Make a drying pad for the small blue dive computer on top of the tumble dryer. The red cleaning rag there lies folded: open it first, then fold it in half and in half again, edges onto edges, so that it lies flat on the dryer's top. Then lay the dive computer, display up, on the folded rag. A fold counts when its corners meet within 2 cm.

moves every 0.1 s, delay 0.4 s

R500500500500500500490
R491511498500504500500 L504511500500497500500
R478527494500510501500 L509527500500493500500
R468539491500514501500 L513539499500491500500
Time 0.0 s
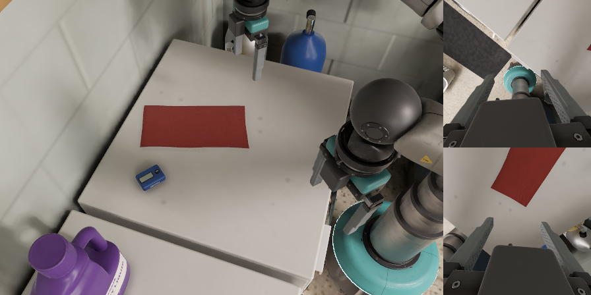C557 R513664413500600501457499590080e567613451 L541644315501600499456501590080e600595287

R466542491499515501500 L514542500501490500500
R466542492499516502500 L515542501501489500500e506512484
R466542491499516502500 L515542501500489500500
R465542491499516502500 L514541500500490500500
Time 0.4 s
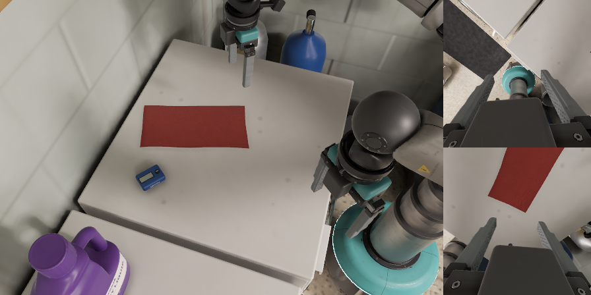C557 R505673411499600501468499595070e562614446 L544654315500600499449501586080e602599281

R465542491499515502500 L514541500501490500500
R475532493499511502500 L511530500501493500500
R489515496 L505514500500497500500
R497502500500502501500
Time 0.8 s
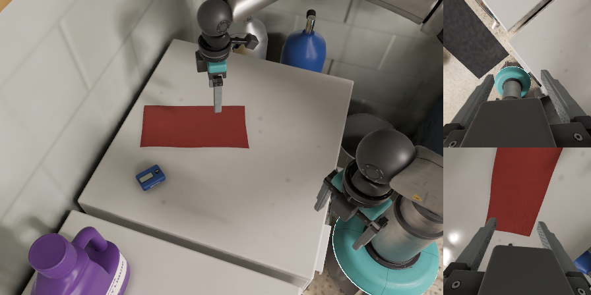C557 R492689409498600500488499599070e555618437 L550670315500600499438501578080e603603277

hold
hold
R500504500
R499522503e497508495
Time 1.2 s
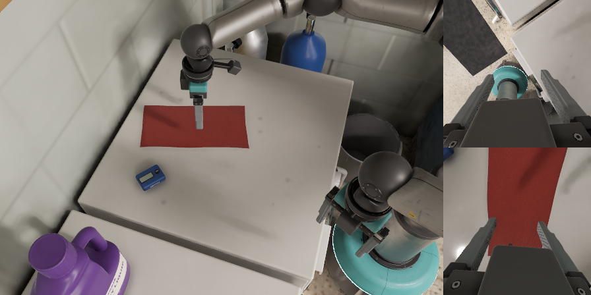C557 R484699407496600500501500600070e549625425 L553680315500600500431500573080e604608273

R498539504500501500500
R498538503
R500527501
R500513500
